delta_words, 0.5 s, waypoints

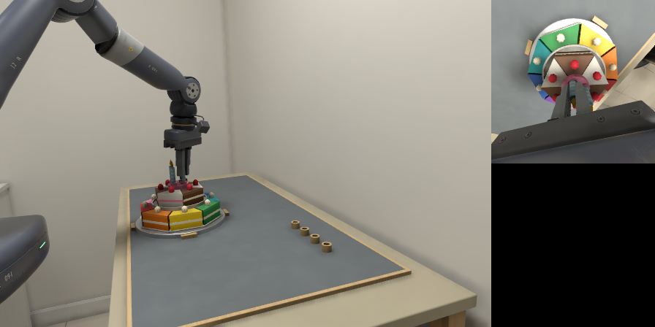R -184 190 929, -10 99 5, -44 0 -90, 11. Base. Camera 348, -1 19 98, 100 5 0

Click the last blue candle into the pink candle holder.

R right 1 up 2 open 15 B500500500
